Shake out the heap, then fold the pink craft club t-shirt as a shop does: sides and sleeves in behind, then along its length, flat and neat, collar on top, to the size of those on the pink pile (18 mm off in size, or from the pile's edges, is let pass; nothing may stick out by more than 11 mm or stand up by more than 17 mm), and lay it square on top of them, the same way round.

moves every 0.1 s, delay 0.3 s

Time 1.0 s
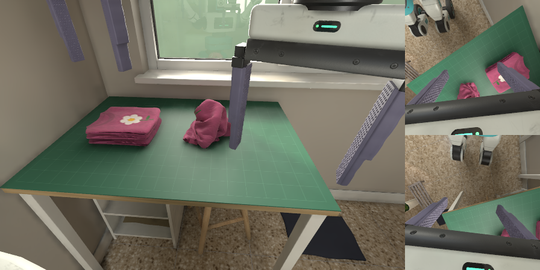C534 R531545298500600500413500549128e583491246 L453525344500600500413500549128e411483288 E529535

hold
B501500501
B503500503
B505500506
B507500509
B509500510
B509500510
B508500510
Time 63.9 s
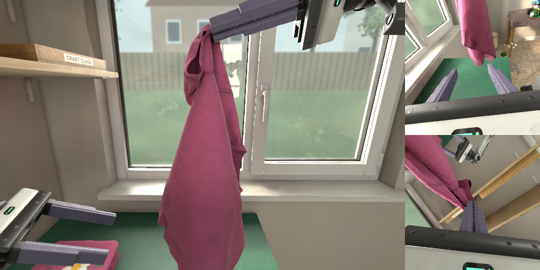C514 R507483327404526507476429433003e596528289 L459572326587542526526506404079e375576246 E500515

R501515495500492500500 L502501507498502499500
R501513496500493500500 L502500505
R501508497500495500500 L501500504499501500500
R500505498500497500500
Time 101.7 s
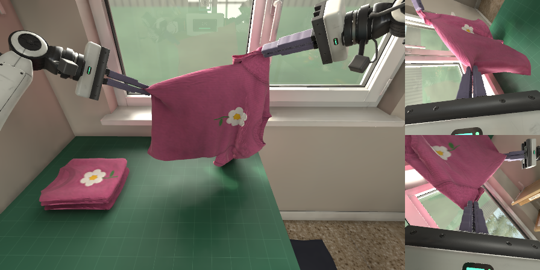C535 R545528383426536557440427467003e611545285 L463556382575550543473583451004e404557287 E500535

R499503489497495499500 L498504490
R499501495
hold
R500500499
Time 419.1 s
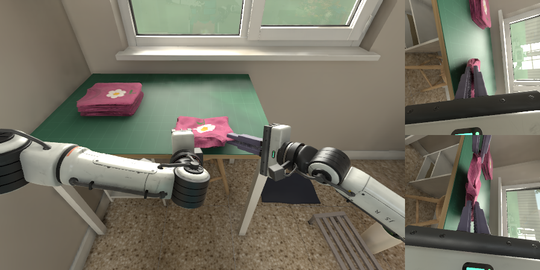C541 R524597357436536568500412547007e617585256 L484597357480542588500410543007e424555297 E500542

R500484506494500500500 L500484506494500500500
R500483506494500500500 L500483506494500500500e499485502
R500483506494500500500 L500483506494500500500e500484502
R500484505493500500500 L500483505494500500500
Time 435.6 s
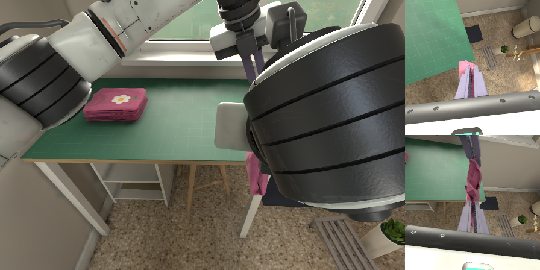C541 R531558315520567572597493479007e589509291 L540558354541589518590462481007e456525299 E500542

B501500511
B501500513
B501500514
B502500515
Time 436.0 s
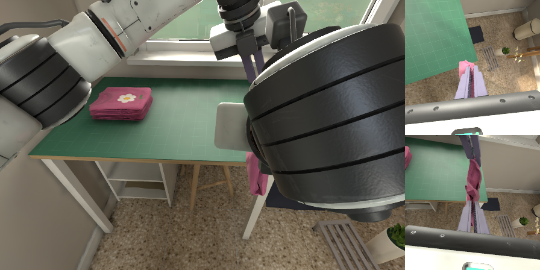C541 R531558315520567572597493479007e589509291 L540558354541589518590462481007e456525299 E500542

B502500516
B502500517
B501500517
B501500518
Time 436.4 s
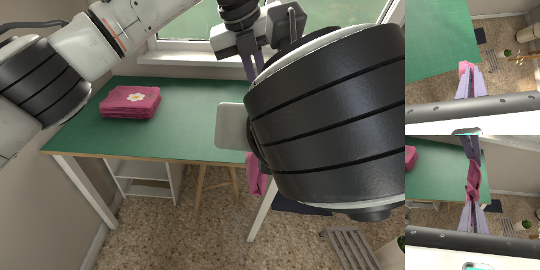C541 R531558315520567572597493479007e588509291 L540558354541589518590462480007e456525299 E500542

B502500519
L500500500500500501500 B502500520
B502500521
L500500500 B502500522
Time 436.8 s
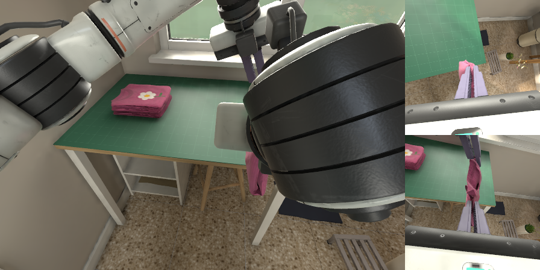C541 R531558315520567572597493479007e588509291 L540558354541589518590462480007e456525299 E500542

B502500522
B502500523
B502500523
B502500524
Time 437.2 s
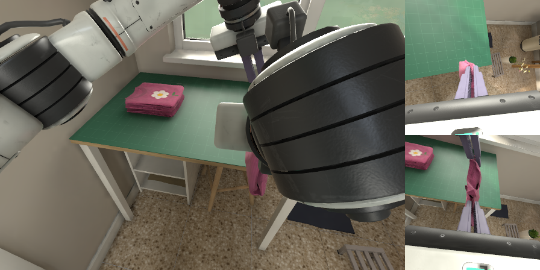C541 R531558315520567572597493479007e589509291 L540558354541590518591463481007e457525299 E500542

B502500524
B503500524
B503500524
B502500525
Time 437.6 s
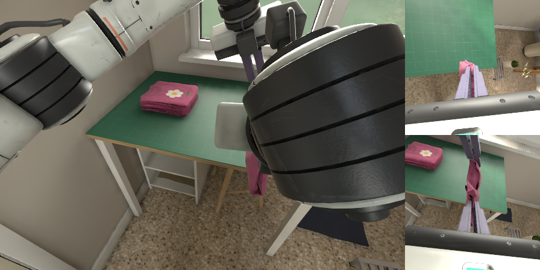C541 R531558315521567572597493479007e588509291 L540558354541590518591463480007e457525299 E500542

B502500525
B502500525
L500500500 B502500525
B502500525
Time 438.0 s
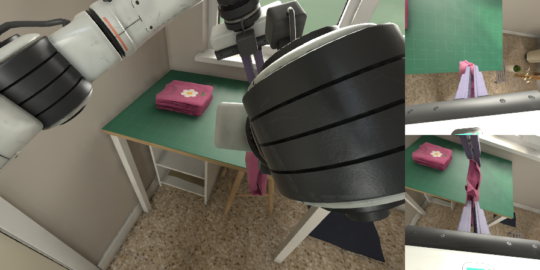C541 R531558315521567572597493479007e588509291 L540558354541590518591463480007e457525299 E500542

B503500524
B503500524
B502500524
B502500524
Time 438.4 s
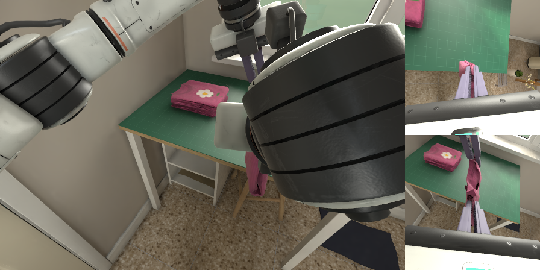C541 R531558315521567572597493479007e588509291 L540558354541590518591463480007e457525299 E500542

B502501523
B502501523
B502500522
B502499522
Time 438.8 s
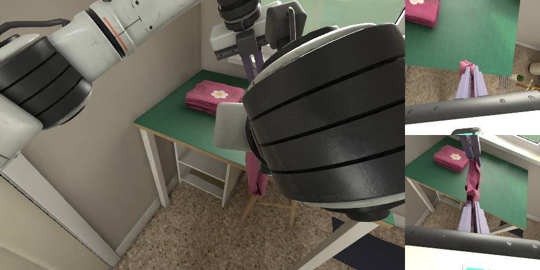C541 R531558315521567572597493479007e588509291 L540558354541590518591463480007e457525299 E500542

B502500521
B502500520
B502500519
B502500518
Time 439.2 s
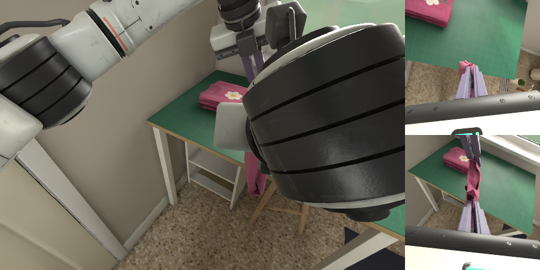C541 R531558315521567572597493479007e588509291 L540558354541590518591463480007e457525299 E500542

L501500500 B502500518
B501500517
B501500516
B501500515
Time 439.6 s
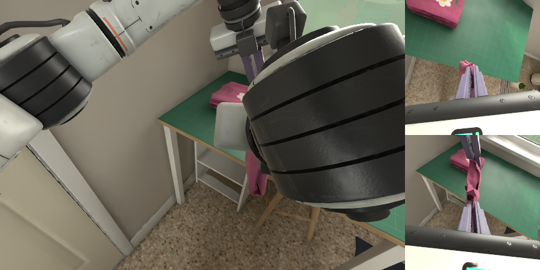C541 R531558315521567572597493479007e588509291 L540558354541590518591463480007e457525299 E500542

B502500514
B501500512
B501500511
B501500510
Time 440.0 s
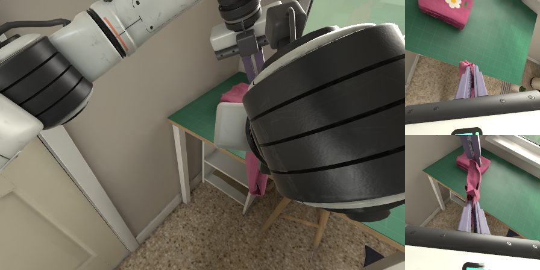C541 R531558315521567572597493479007e588509291 L540558354541590518591463480007e457525299 E500542

B501500509
B501500508
B501500507
B500500505
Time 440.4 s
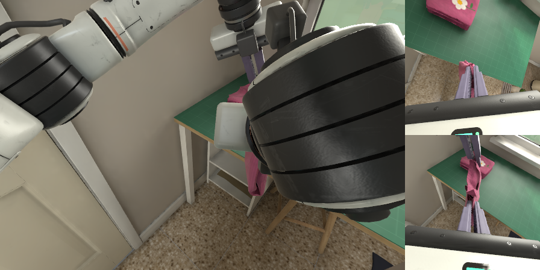C541 R531558315521567572597493479007e588509291 L540558354541590518591463480007e457525299 E500542

B500500504
B500500503
hold
hold
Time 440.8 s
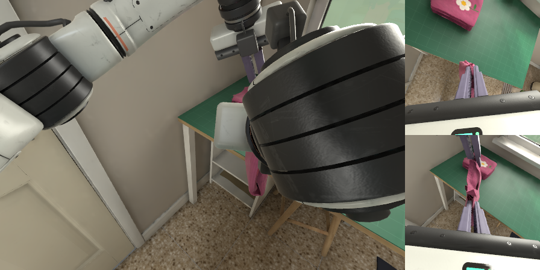C541 R531558315521567572597493479007e588509291 L540558354541590518591463480007e457525299 E500542

hold
B502500499
hold
B503500499
B504500498
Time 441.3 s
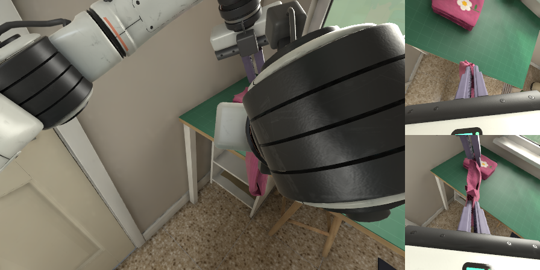C541 R531558315521566572597493479007e588509291 L540558354541590518591463480007e457525299 E500542

B504500498
B505500497
B505500497
B506500497
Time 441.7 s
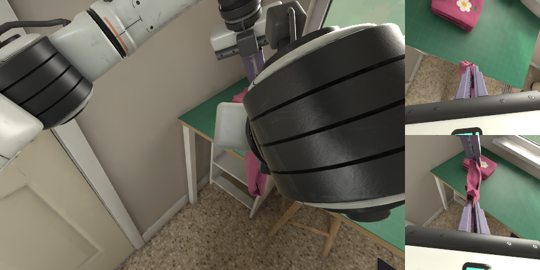C541 R531558315521567572597493479007e588509291 L540558354541590518591463480007e457525299 E500542

B507500497
B508500496
B508500495
B509500495
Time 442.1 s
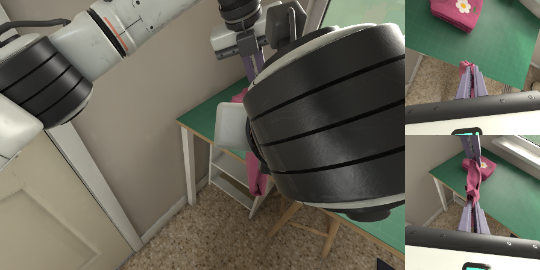C541 R531558315521567572597493479007e588509291 L540558354541590518591463480007e457525299 E500542

B509500495
B510500495
B511500494
B511500494
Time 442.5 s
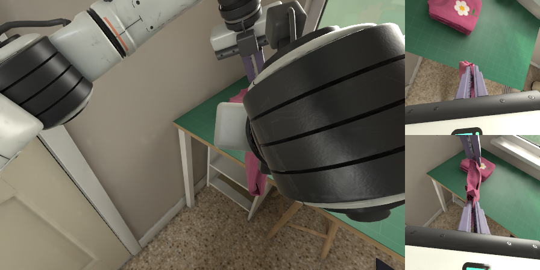C541 R531558315521567572597493479007e588509291 L540558354541590518591463480007e457525299 E500542

B512500493
B512500493
B513500493
B513500493
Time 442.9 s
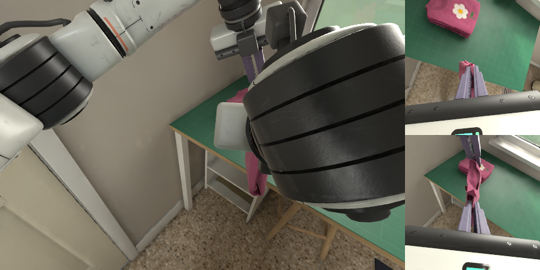C541 R531558315521567572597493479007e588509291 L540558354541590518591463480007e457525299 E500542

B514500493
B514500492
B514500492
B515500492
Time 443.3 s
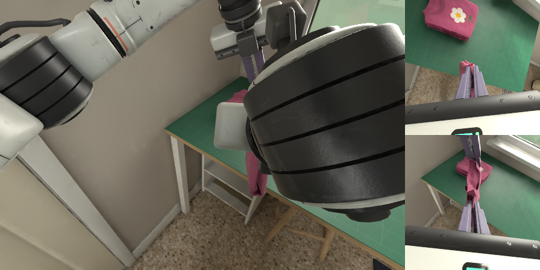C541 R531558315520567572597493479007e588509291 L540558354541590518591463480007e457525299 E500542

B515500492
B516500492
B516500491
B516499491
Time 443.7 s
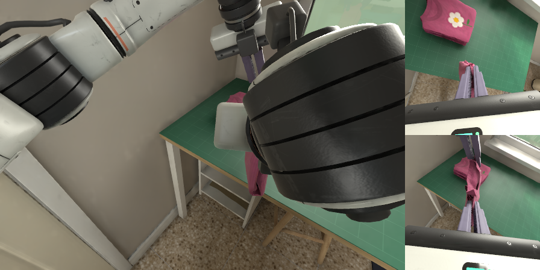C541 R531558315520567572597493479007e588509291 L540558354541590518591463480007e457525299 E500542

B516499491
B517500491
B517500491
B517500491
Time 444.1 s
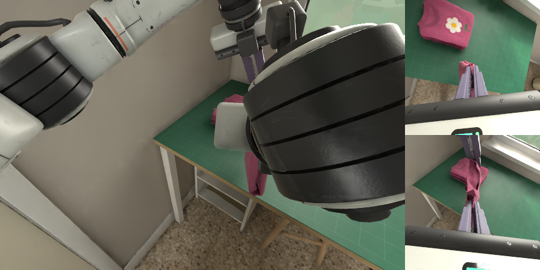C541 R531558315520567572597493479007e588509291 L540558354541590518591463480007e457525299 E500542

B517500490
B518500490
B518500491
B517500491
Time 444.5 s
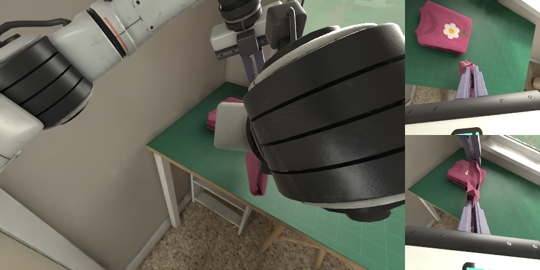C541 R531558315520567572597493479007e588509291 L540558354541590518591463480007e457525299 E500542

B517500490
B518500490
L500500500 B518500491
B517500491
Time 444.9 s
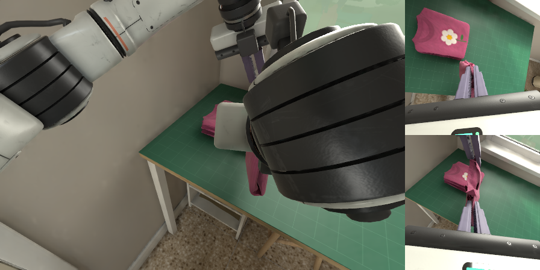C541 R531558315520567572597493479007e589509291 L540558354541590518591463480007e457525299 E500542

B517499490
B517499490
B517500491
B517500491
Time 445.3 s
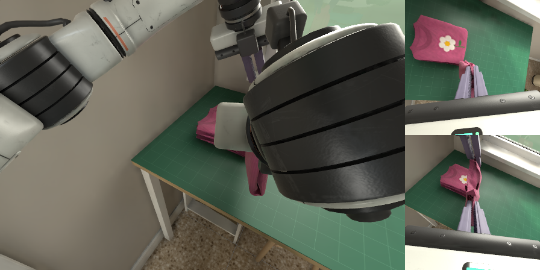C541 R531558315520567572597493479007e588509291 L540558354541590518591463480007e457525298 E500542

B517500491
B517500491
B516500491
B516500491
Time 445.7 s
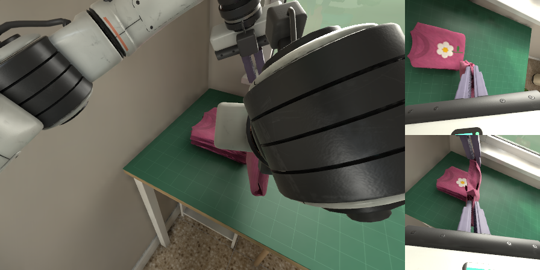C541 R531558315520567572597493479007e589509291 L540558354541590518591463480007e457525299 E500542

B515500492
B515500492
B515500492
B515500492
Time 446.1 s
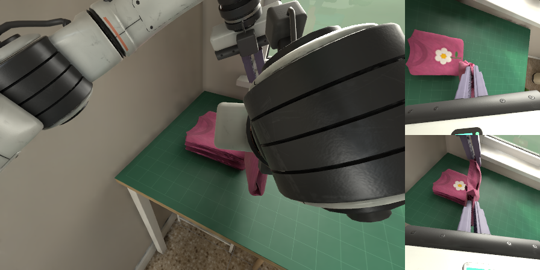C541 R531558315520567572597493479007e588509291 L540558354541590518591463481007e457525299 E500542

B514500492
B514500493
B513500493
B513500493
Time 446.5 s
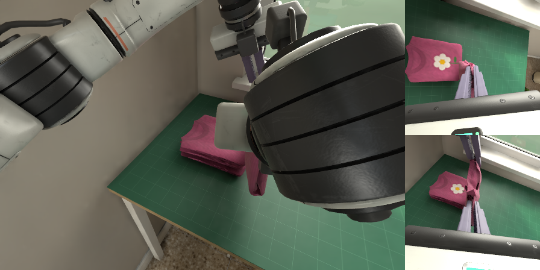C541 R531558315520567572597493479007e589509291 L540558354541590518591463481007e457525299 E500542

B512500493
B512500494
B511500494
B510500494
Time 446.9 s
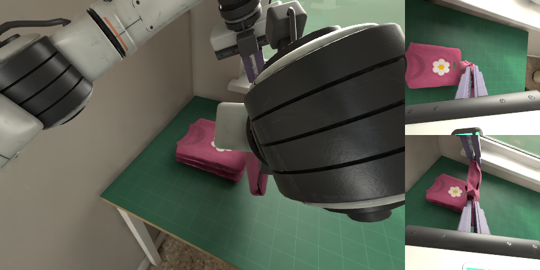C541 R531558315520567572597493479007e589509291 L540558354541590518591463481007e457525299 E500542

B510499494
B510499495
B509500495
B508501496
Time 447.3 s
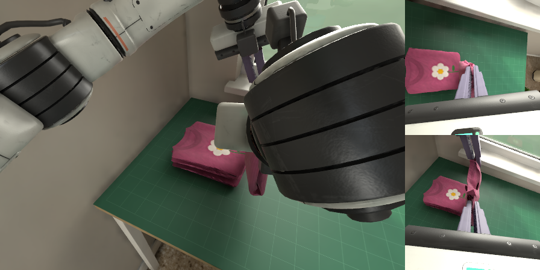C541 R531558315520567572597493479007e589509291 L540558354541590518591463481007e457525299 E500542

B507500496
B507500496
R501500500 B506500497
B505500497
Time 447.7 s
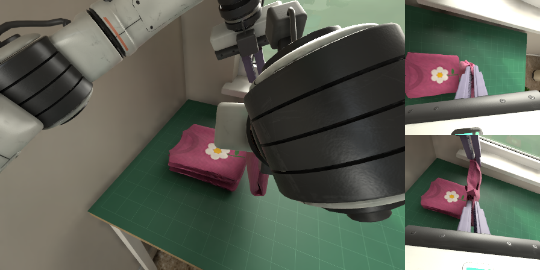C541 R531558315520567572597493479007e589509291 L540558354541590518591463481007e457525299 E500542

B505500497
B504500498
B504500498
hold
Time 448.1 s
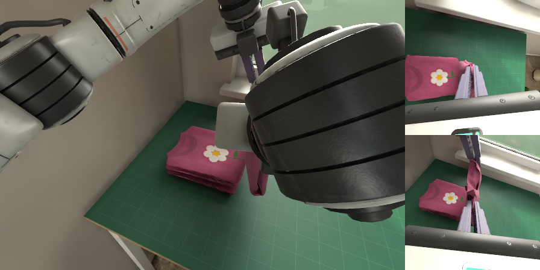C541 R532558315520567572597493479007e589509291 L540558354541590518591463481007e457525299 E500542

B502500499
hold
hold
hold
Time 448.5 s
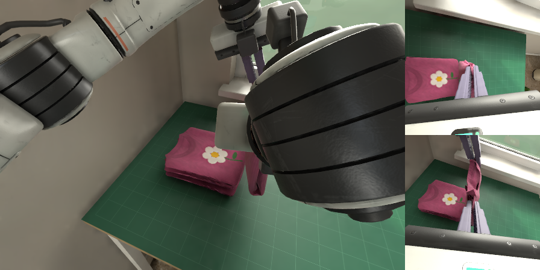C541 R532558315520567572597493479007e589509291 L540558354541590518591463481007e457525299 E500542

hold
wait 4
Le497494499
Le495486498
Le494481497
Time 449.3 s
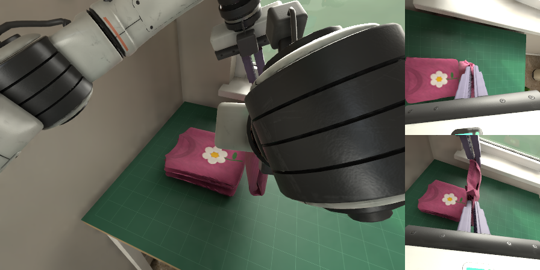C541 R532558315520567572597493479007e589509291 L540558354541590518591463481007e457525299 E500542

Le495480496
Le497480495
Le498481494
Le499481494
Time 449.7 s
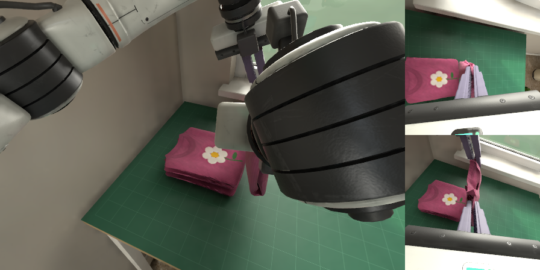C541 R532558315520567572597493479007e589509291 L540558354540590518591463481007e455518298 E500542

Le501481493
Le502482492
Le504483492
Le504487493
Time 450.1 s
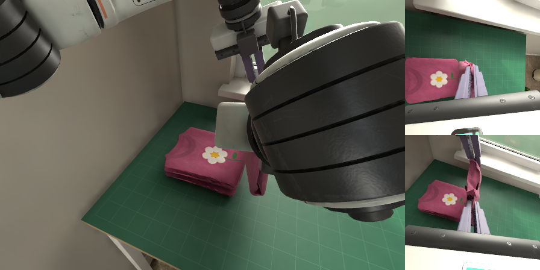C541 R532558315520567572597493479007e589509291 L540558354541590518591463481007e455510295 E500542

hold
hold
hold
hold
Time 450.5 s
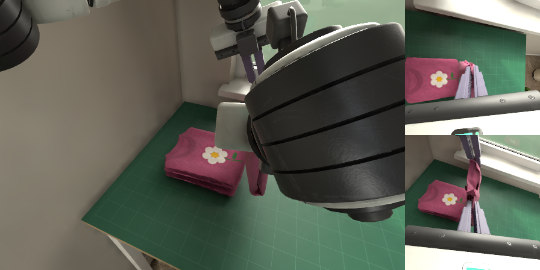C541 R532558315520567572597493479007e589509291 L540558354541590518591463481007e456504293 E500542

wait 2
R500500501e500497499 L500500501
R499501501500501501500e500493497 L500501501500501500500
R498501502e499492497 L500501502500502501500
R497501503501502501500e497492498 L500502503500502501500
R497501505501502502500e497493497 L501502504501502501500
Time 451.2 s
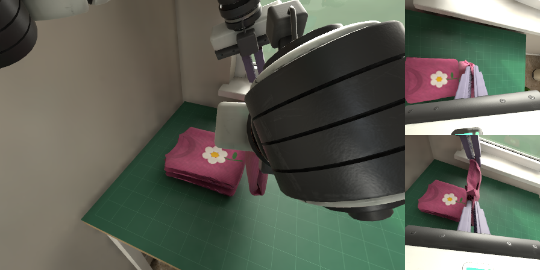C541 R531558315520567572597493479007e589507290 L540558354541590518591463480007e456505293 E500542

R496502506501503503500e498494498 L500503504501503501500
R496503506501503503500e496494498 L500503506501504502500
R495504506501503503500e495494499 L500504507501504502500
R494504507501504504500e494495499 L499505506501504502500
